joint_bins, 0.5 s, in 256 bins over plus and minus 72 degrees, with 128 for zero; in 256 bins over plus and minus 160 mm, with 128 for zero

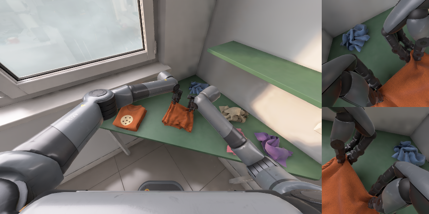R joints 18 34 -25 105 27 -78 47, 580 -197 841, -15 19 -97, 98 -12 -17, 0, tips 16 37 124, 24 53 125, 6 55 126, -13 47 121. L joints 73 15 -77 58 81 -50 11, 639 -106 844, -22 3 -97, -66 73 17, 1, tips 16 -35 124, 24 -52 126, 6 -52 125, -13 -48 121. Torso joints 657. Base. Head 0 50. Camera 127 0 1407, 64 0 -77, 0 -100 0

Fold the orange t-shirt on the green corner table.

125 133 127 149 118 120 135 0 128 128 128 128 128 128 128 128 128 128 128 128 127 152 129 169 109 132 153 0 128 128 128 128 128 128 128 128 128 128 128 128 128 128 128 128 128 128
